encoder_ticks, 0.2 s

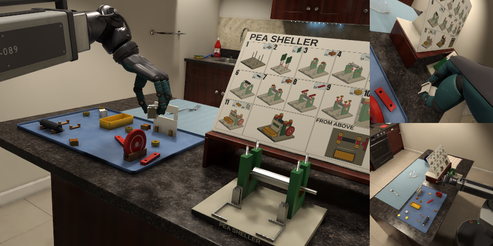R joints -22 98 30 -40 -87 69, 600 96 167, 0 -9 -100, 64 -77 7, 17, tips 15 30 122, 22 62 123, 4 63 123, -12 75 119, -27 82 106. Torso joints 702. Base. Camera 88 -548 381, 67 69 -29, 73 -68 7
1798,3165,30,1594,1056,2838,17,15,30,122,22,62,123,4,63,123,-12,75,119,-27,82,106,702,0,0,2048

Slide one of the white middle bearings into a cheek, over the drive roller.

1859,3170,38,1577,1060,2843,2,18,57,111,20,48,119,4,53,119,-12,75,119,-27,81,107,702,0,0,2048
